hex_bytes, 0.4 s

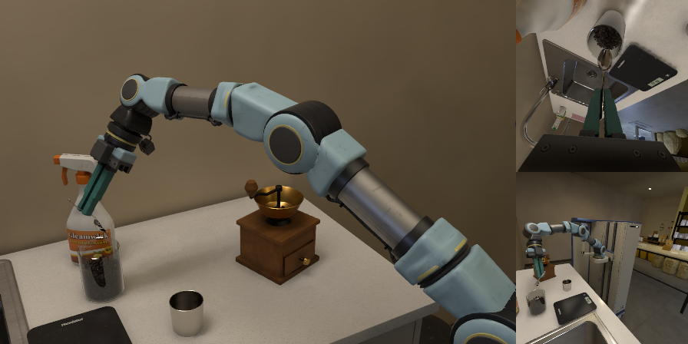R -332 527 987, -47 83 -30, 73 17 -67, 6. Camera 752, 0 42 91, 100 0 0

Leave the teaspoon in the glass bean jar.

7A17C48C47DB81D7D4FF2
